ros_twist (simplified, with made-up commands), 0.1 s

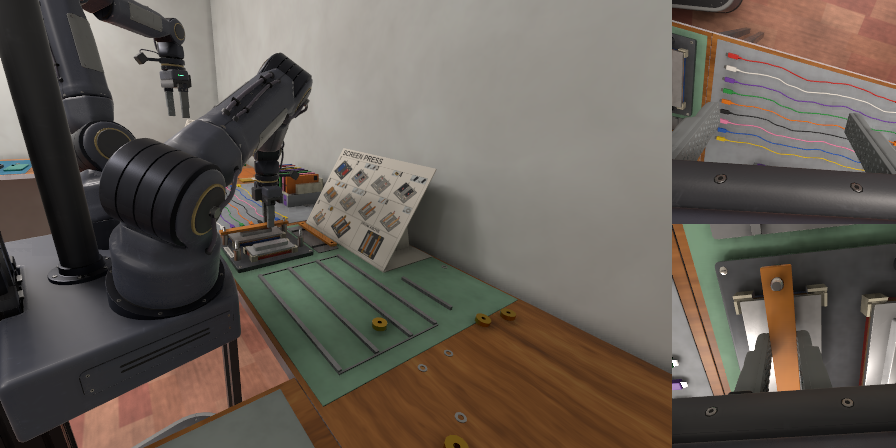R 447 180 59, 0 0 -100, -19 -98 0, 21. L 321 482 365, 0 0 -100, 0 100 0, 110. Base. Camera -60 -624 408, 66 66 -35, 72 -69 4

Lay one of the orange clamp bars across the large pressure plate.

right_twist: {linear: {x: 0.007, y: 0.003, z: -0.015}, angular: {x: 0.00, y: 0.00, z: 0.00}}
right_gripper: {position: 0.016}
left_twist: {linear: {x: 0.000, y: 0.000, z: 0.000}, angular: {x: 0.00, y: 0.00, z: 0.00}}
left_gripper: {position: 0.110}
cmd_vel: {linear: {x: 0.000, y: 0.000}, angular: {z: 0.00}}
